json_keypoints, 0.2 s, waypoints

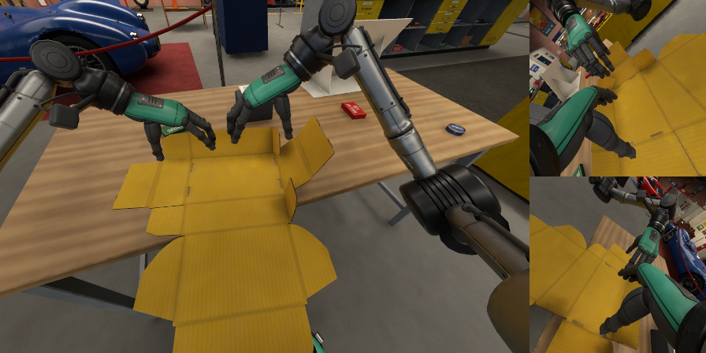R 517 -65 940, 0 3 -100, 0 100 3, 96, tips 15 -12 123, 21 106 124, 4 106 125, -13 107 121, -28 104 102. L 540 107 895, 4 -13 -99, -11 98 -13, 96, tips 15 12 123, 21 -105 124, 4 -107 125, -13 -107 122, -28 -104 102. Base. Head -9 35. Camera 190 -13 1191, 64 -12 -76, -15 -99 4
{"right": {"points": [516.9, -67.6, 1060.4, 516.4, -122.5, 938.9, 516.8, -6.5, 942.0], "thumb": [14.7, -11.9, 123.0], "index": [21.0, 105.5, 124.2], "middle": [3.8, 106.3, 125.4], "ring": [-12.7, 106.8, 121.5], "little": [-27.9, 104.0, 102.4]}, "left": {"points": [534.8, 122.2, 1014.0, 533.5, 163.9, 887.4, 546.3, 49.6, 902.8], "thumb": [15.1, 12.0, 122.8], "index": [21.1, -105.5, 123.9], "middle": [3.9, -106.6, 125.1], "ring": [-12.5, -106.9, 121.6], "little": [-28.1, -104.4, 102.2]}, "base": [0.0, 0.0, 0.000], "head": [-0.150, 0.619]}

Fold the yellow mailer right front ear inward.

{"right": {"points": [506.0, -54.2, 1008.6, 505.6, -112.7, 888.8, 506.2, 3.3, 888.3], "thumb": [14.7, -12.0, 123.4], "index": [20.5, 104.7, 124.5], "middle": [3.7, 106.5, 125.3], "ring": [-12.8, 106.9, 121.4], "little": [-27.9, 105.0, 102.2]}, "left": {"points": [571.9, 149.7, 1013.0, 571.9, 175.3, 882.2, 594.7, 65.6, 912.2], "thumb": [15.2, 12.0, 122.8], "middle": [3.9, -107.0, 125.0]}}
